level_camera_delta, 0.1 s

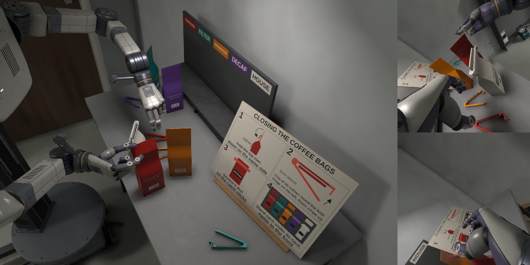R -178 662 575, 86 -8 51, 51 0 -86, 22, tips 15 21 125, 15 72 125, 6 43 74, -10 40 66, -22 39 59. L -163 760 812, 11 99 -9, -42 13 90, 62, tips 15 -8 124, 24 -85 125, 7 -85 125, -10 -40 66, -21 -40 59. Base. Camera 891, 1 71 71, 100 -1 0

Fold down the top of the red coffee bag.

R504515511500500500501t500500500i500501500m500500500r500500500l500500500 L507549522509513508499t500499500i500500501m500500500r500500500l500501501 B500500500
